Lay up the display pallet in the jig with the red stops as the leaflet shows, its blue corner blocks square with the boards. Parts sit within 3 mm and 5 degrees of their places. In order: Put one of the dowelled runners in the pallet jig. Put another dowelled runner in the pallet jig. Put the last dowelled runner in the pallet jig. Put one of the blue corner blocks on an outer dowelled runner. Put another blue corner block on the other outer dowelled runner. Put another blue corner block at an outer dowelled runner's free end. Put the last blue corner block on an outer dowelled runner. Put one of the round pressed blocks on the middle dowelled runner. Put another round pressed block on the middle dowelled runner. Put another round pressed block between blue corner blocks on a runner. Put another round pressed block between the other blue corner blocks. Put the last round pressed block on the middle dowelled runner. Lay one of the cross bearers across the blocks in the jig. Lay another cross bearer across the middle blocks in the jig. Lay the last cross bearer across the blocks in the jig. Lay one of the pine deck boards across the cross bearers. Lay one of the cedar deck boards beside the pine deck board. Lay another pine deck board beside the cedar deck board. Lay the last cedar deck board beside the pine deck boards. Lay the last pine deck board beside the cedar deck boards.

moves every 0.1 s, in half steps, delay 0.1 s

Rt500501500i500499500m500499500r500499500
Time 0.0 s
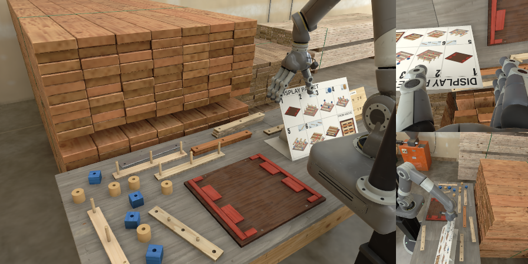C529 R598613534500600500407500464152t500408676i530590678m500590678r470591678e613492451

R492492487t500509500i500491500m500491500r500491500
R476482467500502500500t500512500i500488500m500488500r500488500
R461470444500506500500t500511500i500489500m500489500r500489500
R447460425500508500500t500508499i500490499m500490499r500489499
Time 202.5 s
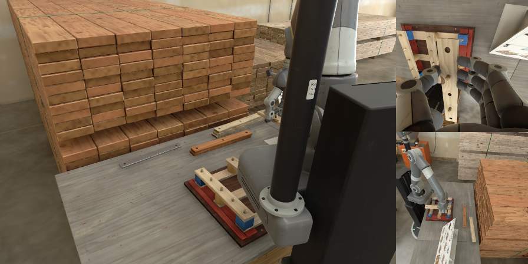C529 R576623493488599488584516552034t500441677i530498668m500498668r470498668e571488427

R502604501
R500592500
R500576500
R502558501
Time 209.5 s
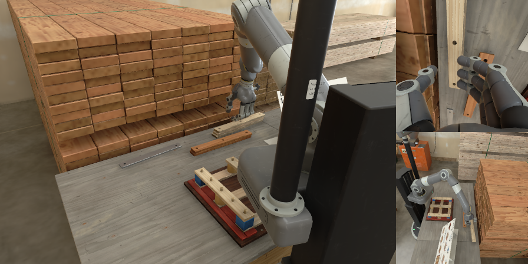C529 R548656566488598516558520421045t500430676i530498670m500498670r470498670e539530477

hold
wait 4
R500522500500502500500
R498544499
R498554499
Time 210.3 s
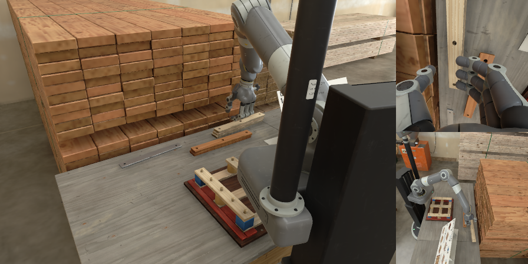C529 R548658566488598516558520421046t500427676i530496667m500496668r470496668e538531478

R498550499
R499540497
R501526498
R500512500
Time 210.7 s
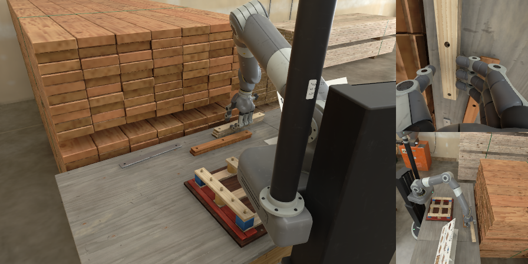C529 R547669566488598515558519421046t500427676i530496667m500496668r470496668e538537482

hold
R500500500
hold
Rt500513501
Rt500519502
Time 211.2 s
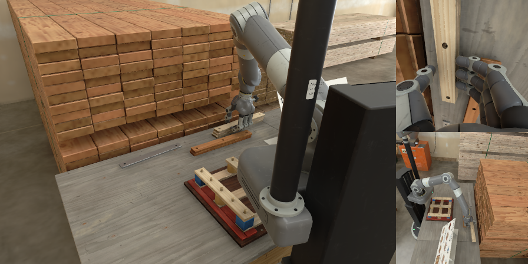C529 R548671566488598516558520421046t500428676i530496667m500496668r470496668e538538482

Rt500519502
Rt500519500
Rt500519500i500499499m500499499r500498499
Rt500519500i500498498m500497498r500497498
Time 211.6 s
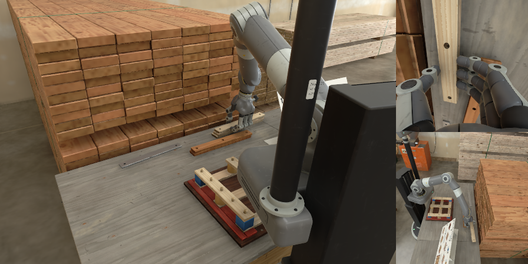C529 R547671566488598516558520421035t500440678i530498668m500498668r470498668e539538482

Ri500495497m500494496r500494496
Ri500493496m500492495r500492495
Ri500492496m500491495r500491495
hold
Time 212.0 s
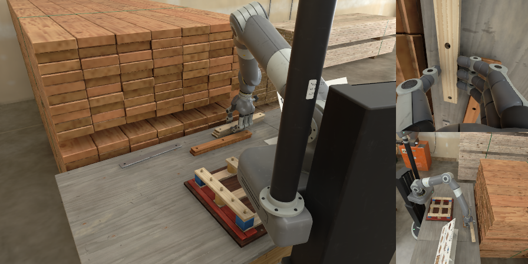C529 R548671566488598516558520421034t500441678i530498668m500498668r470498668e539538482

hold
R500480500
R501458496500496500500
R504432483501484498500
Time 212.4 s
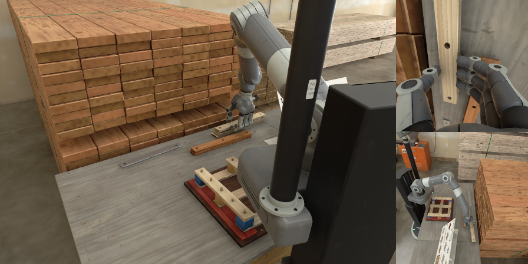C529 R547668566488598516558520421034t500440678i530497668m500497668r470497667e539537482

R507418468501472498500
R512426455500458500500
R515446442498446499500
R516466438498442499500
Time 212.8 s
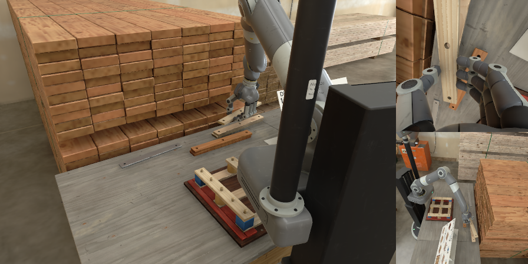C529 R549652557485598514577520439034t500440678i530497668m500497667r470497667e543523474

R513480439500444500500
R511490437499442502500
R514496437497442501500
R516498438498442499500
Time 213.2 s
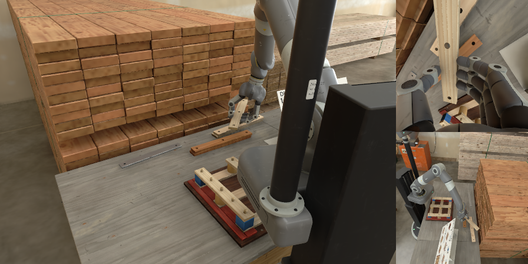C529 R552648543481598506595520478034t500440678i530497668m500497667r470497667e552514469

R513500439500442500500
R511500437500444500500
R514500437500444500500
R513500439499442502500
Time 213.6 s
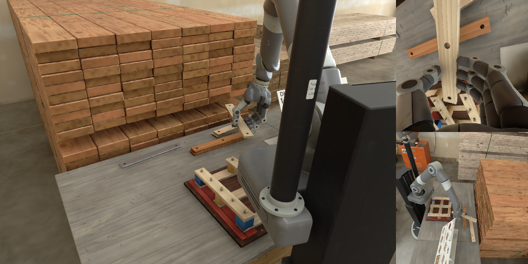C529 R554648531480598499597520516034t500440678i530497668m500497667r470497667e559508465

R513500439497442501500
R513500439498444499500
R511500437500444500500
R511498437499444502500
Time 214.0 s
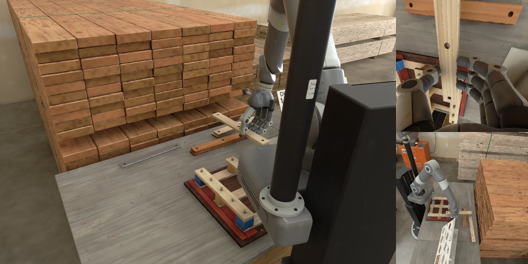C529 R558648515483598490577519561034t500440678i530497668m500497667r470497667e563504461

R513498439499444502500
R511500437500442500500
R511500437500444500500
R511500437498444499500
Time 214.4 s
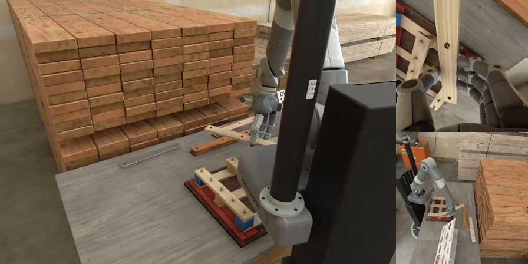C529 R560648501489598484542519589034t500440678i530497668m500497667r470497667e566500455

R511500437498444499500
R508500438499444502500
R511498437499444502500
R511498437498444499500
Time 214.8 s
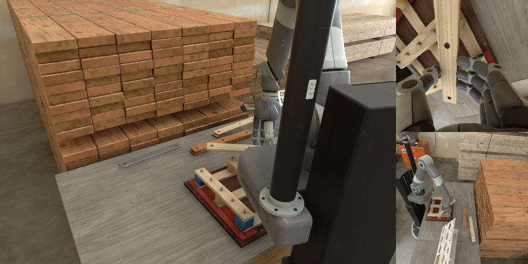C529 R563648487497598481500519598034t500440678i530497668m500497667r470497667e568497450

R510500439498444499500
R508500445499450502500
R508500452500458500500
R509500462498468499500
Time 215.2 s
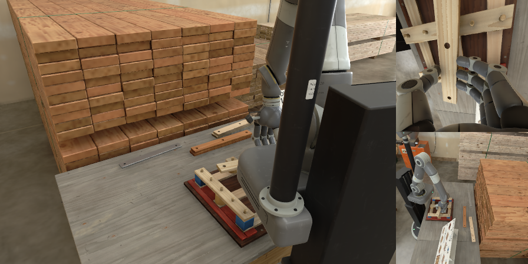C529 R566648474504598481461519590034t500440678i530497668m500497667r470497667e568493442

R505500472498476499500
R502500487498488499500
hold
R500498500499500502500
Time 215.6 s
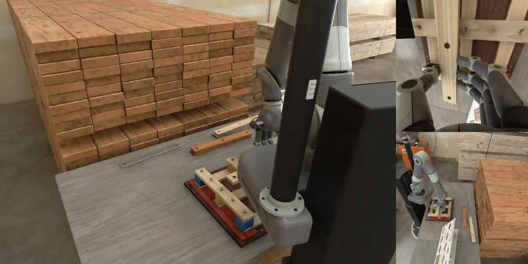C529 R567648469508598482448520583034t500440678i530497668m500497667r470497667e568492439

hold
hold
B499500500
B490500500
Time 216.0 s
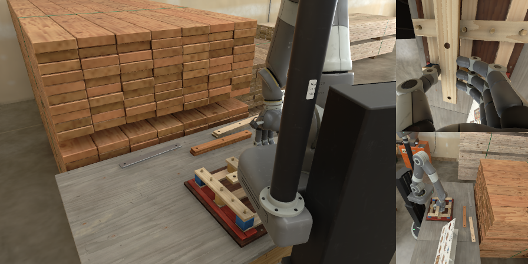C529 R567648469507598482448520583034t500440678i530497668m500497667r470497667e568491439

B475500500
R502498494 B462500501
B455500501
B455500501
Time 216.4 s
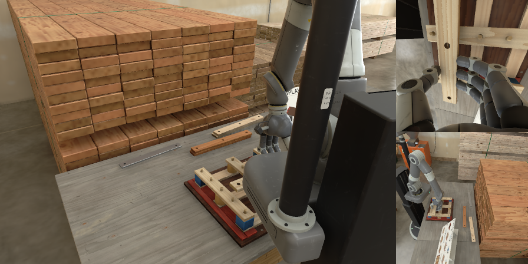C529 R569648456508598481448520583034t500440678i530497668m500497667r470497667e570492429

B464500500
B480500500
hold
hold
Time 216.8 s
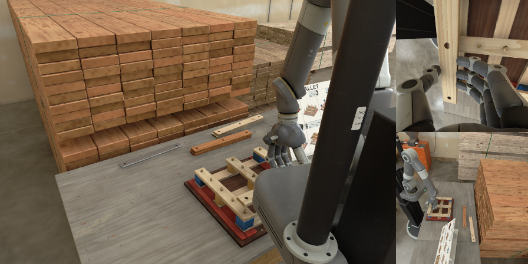C529 R572648443507598482448519583034t500440678i530497668m500497667r470497667e574491414

hold
hold
R501508498
R501520498501500498500
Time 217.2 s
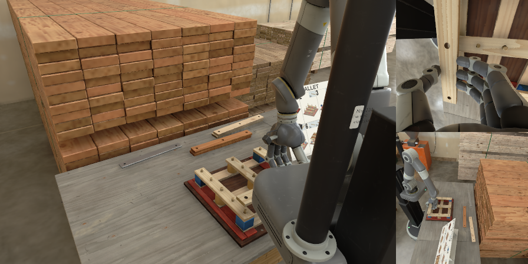C529 R572648444507598482448519583034t500440678i530497668m500497667r470497667e574492414

R502524497
R501520496501502498500
R499510497501502498500
R501502498
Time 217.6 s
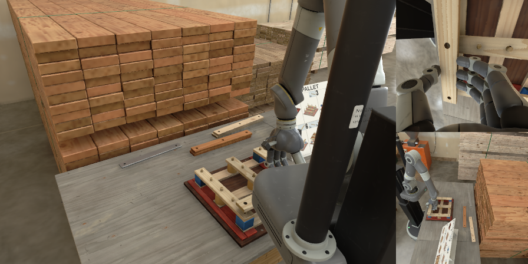C529 R572653443509598482449520584034t500440678i530497668m500497667r470497667e572494419

hold
R500500500
hold
R500502500
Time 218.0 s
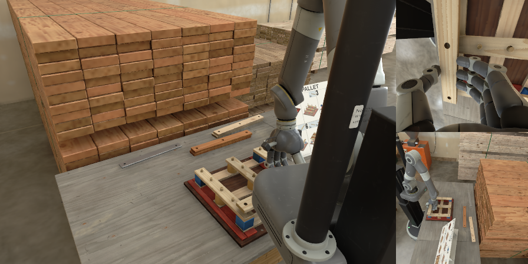C529 R573653443509598482449520584034t500440678i530497668m500497667r470497667e572494419

R500504500
R500506500
R500506500498500499500
R498506499
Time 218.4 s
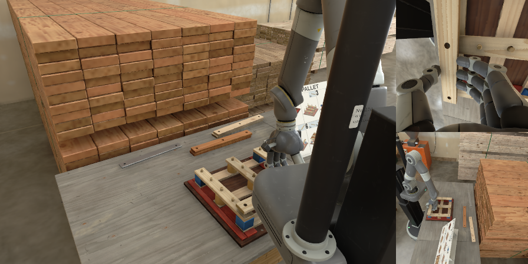C529 R573654444509598482449520584034t500440678i530497668m500497667r470497667e572494420

R498508499
R500508500
R502508501
R500508500
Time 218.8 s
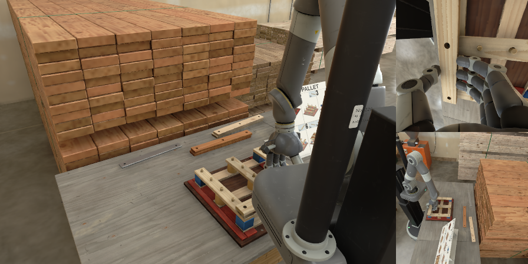C529 R572656443510598482449521583034t500440678i530497668m500497667r470497667e571495422

R500500500
hold
hold
hold
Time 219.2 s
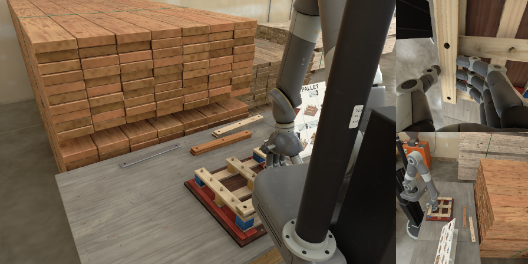C529 R572656443510598482449521583034t500440678i530497667m500497667r470497667e571496423

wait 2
R501496498
R501492498
R500490500
R500490500
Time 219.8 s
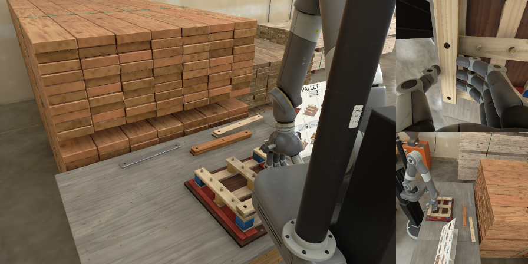C529 R572655443510598482449521583034t500440678i530497667m500497667r470497667e571495422

hold
R500498500
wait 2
R502502501
R501506503498500499500
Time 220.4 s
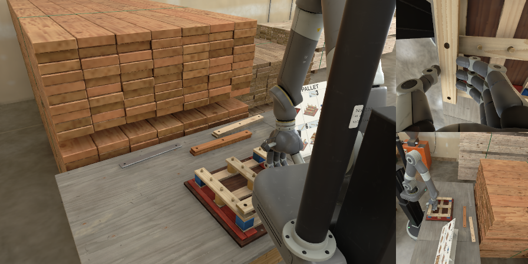C529 R572654443509598482449520583034t500440678i530497667m500497667r470497667e572494420

R499508502
R499508502
R500508500
R500508500
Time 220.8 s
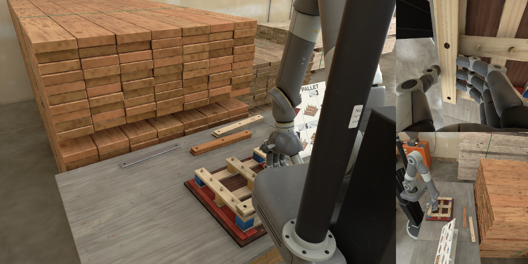C529 R572656444510598481449521583034t500440678i530497667m500497667r470497667e571495422

R500508500
R500510500
R500508500
hold
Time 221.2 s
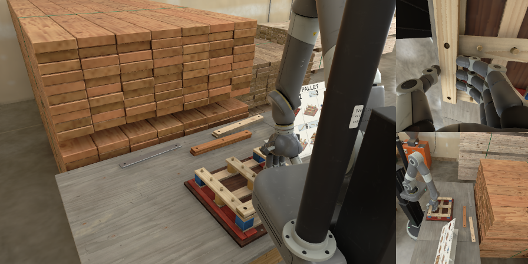C529 R573657444510598481449521583034t500440678i530497667m500497667r470497667e570497425

R500500500500500500500
hold
hold
Rt500493500i500506504m500506504r500506504
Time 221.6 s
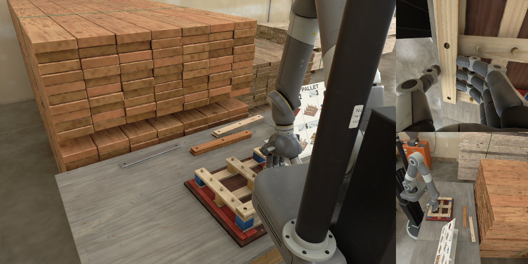C529 R573658444510598481449522583034t500440678i530497667m500497667r470497667e570497425

Rt500489499i500508504m500508504r500508504
Rt500487498i500509505m500509505r500509505
Rt500493499m500506504r500506504
Rt500503499i500501502m500501502r500501502
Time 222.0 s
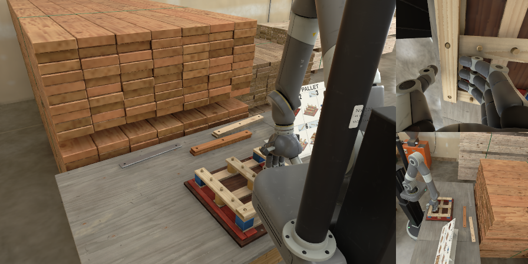C529 R573658444510598481449522583051t500430677i530503671m500504672r470504671e570497425

Rt500507500i500499501
Rt500507500i500497501m500498500r500498500
Rt500505500i500497501m500498500r500498500
hold
